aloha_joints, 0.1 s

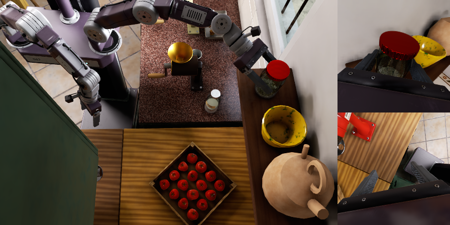R joints -56 53 76 -18 56 113, 368 149 234, 17 -20 -97, -73 -68 1, 90. L joints 77 45 51 54 26 121, 313 856 569, 54 76 -35, 82 -58 1, 79. Torso joints 866. Camera 801 544 1403, -38 -4 -92, -9 100 0
[1.338, 0.778, 0.891, 0.944, 0.452, 2.119, 0.72, -0.971, 0.923, 1.324, -0.309, 0.982, 1.978, 0.82, 0.866]

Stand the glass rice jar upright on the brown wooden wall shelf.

[1.338, 0.777, 0.912, 0.978, 0.441, 2.082, 0.63, -0.971, 0.923, 1.326, -0.309, 0.981, 1.978, 0.82, 0.866]
